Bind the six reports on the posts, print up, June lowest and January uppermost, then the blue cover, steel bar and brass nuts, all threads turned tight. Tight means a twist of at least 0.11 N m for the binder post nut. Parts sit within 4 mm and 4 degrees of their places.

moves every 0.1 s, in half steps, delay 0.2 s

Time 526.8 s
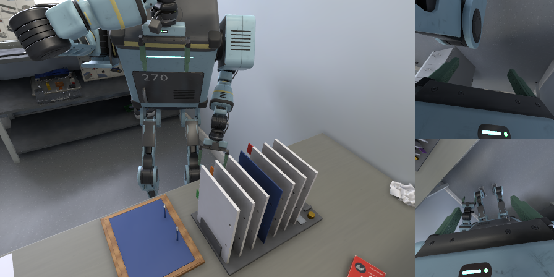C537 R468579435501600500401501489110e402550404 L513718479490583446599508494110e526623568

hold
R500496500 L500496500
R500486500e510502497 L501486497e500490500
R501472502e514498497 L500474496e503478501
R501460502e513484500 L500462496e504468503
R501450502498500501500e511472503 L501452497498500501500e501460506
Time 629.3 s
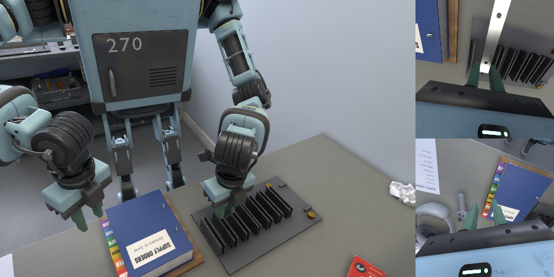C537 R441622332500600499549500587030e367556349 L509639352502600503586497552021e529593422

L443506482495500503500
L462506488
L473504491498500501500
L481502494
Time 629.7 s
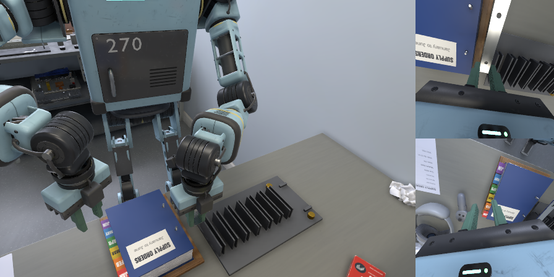C537 R441622332500600499549500587030e367556349 L494640347500600501585500552021e520593418

L487502496498498501500
hold
L497500499500500500500
hold
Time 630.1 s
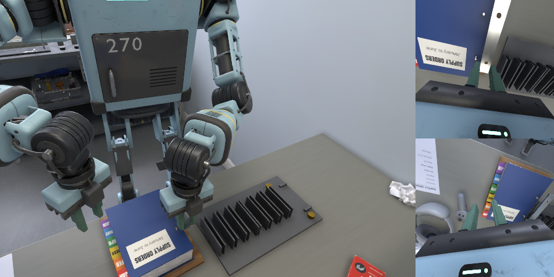C537 R441622332500600499549500587030e367556349 L490641346500600499585501553021e518593418

hold
hold
L489502492
L478504484501502502500
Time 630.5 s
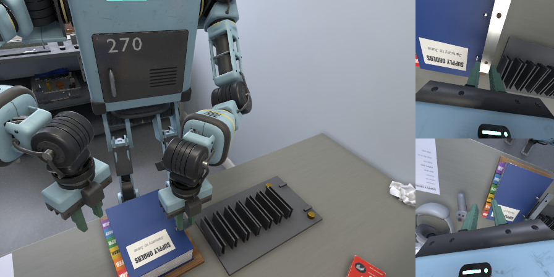C537 R441622332500600499549500587030e367556349 L490641345500600499585500553021e518592418

L478502484
L487502489
L495502496
L497504499
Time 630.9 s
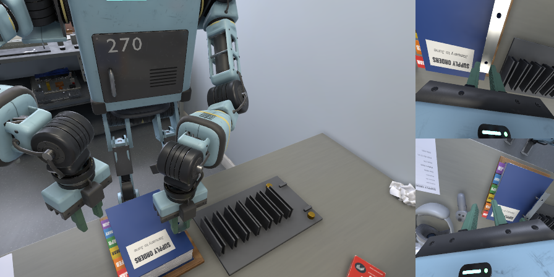C537 R441622332500600499549500587030e367556349 L486642342499600500585501552021e514590415

L498506501
L500508500
L500508500
L500510500
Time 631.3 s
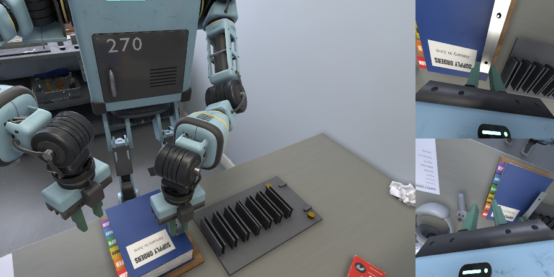C537 R441622332500600499549500587030e367556349 L486643342499600500585501552021e514590415

L500512500
L500514500
L500510500
L500506500
